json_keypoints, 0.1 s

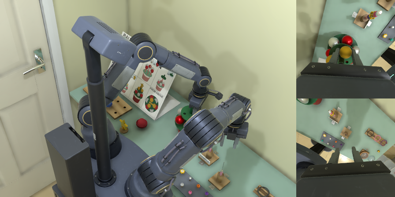R 395 -254 281, 0 1 -100, 60 -80 0, 40. L 499 6 177, 0 0 -100, -93 -36 0, 38. Base. Camera -499 -785 1497, 47 54 -70, 76 -65 2
{"right": {"points": [395.6, -254.6, 400.9, 377.6, -230.0, 281.0, 413.3, -278.0, 280.7]}, "left": {"points": [499.0, 6.5, 296.7, 471.5, -4.1, 176.8, 526.0, 16.7, 176.7]}, "base": [0.0, 0.0, 0.000]}

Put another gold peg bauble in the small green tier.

{"right": {"points": [395.7, -254.7, 400.8, 377.6, -230.1, 280.9, 413.3, -278.2, 280.7]}, "left": {"points": [499.5, 6.8, 296.0, 466.0, -6.1, 176.1, 532.6, 19.3, 176.0]}, "base": [0.1, -0.1, 0.000]}
